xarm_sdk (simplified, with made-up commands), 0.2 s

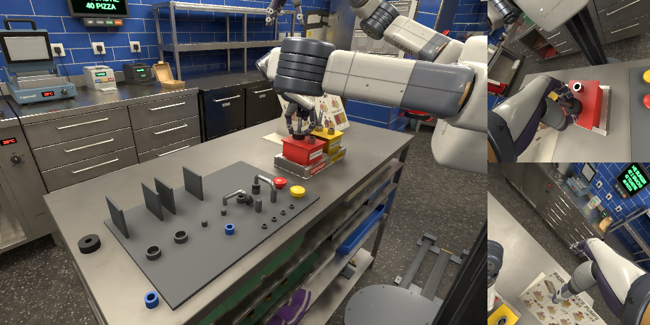R 622 -124 445, 0 0 -100, 100 0 0, 96, tips 15 -12 123, 21 106 124, 4 106 125, -13 107 122, -28 104 102. L 489 15 132, 2 0 -100, 92 39 2, 32, tips 15 -23 124, 23 -71 125, 6 -70 125, -11 -43 56, -22 -42 51. Base. Camera 233 792 421, 46 -77 -45, -86 -51 0
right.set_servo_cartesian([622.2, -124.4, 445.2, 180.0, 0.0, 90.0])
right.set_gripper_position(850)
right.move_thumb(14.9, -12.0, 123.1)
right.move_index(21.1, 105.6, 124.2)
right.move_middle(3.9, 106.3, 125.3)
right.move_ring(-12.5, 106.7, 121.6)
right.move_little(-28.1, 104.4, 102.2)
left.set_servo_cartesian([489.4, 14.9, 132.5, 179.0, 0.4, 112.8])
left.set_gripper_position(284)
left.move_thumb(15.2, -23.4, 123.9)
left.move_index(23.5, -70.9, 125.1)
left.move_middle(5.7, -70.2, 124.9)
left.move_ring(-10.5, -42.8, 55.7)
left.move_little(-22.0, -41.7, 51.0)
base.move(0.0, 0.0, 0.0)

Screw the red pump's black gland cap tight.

right.set_servo_cartesian([622.7, -124.9, 445.0, 180.0, 0.0, 90.0])
left.set_servo_cartesian([489.2, 14.9, 131.9, 179.3, 0.4, 112.3])
left.set_gripper_position(154)
left.move_thumb(15.4, -49.0, 116.1)
left.move_index(22.0, -58.2, 122.1)
left.move_middle(6.0, -58.9, 121.0)
left.move_ring(-10.8, -43.0, 55.3)
left.move_little(-21.3, -40.8, 51.8)
